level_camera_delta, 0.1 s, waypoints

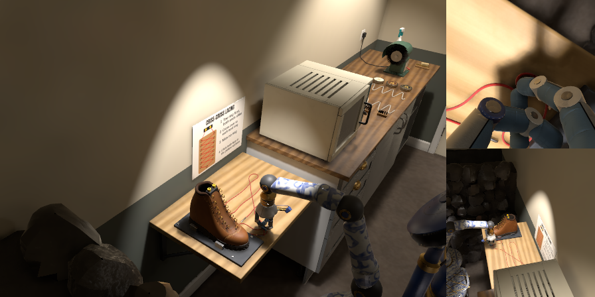R 241 1212 1255, 5 100 6, -60 8 -80, 10, tips 0 27 100, 6 1 146, -6 1 146. Base. Camera 2038, 3 54 84, 100 -5 0

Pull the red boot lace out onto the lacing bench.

R503497503500501500490t500500498i493498497m507499497 B500500500
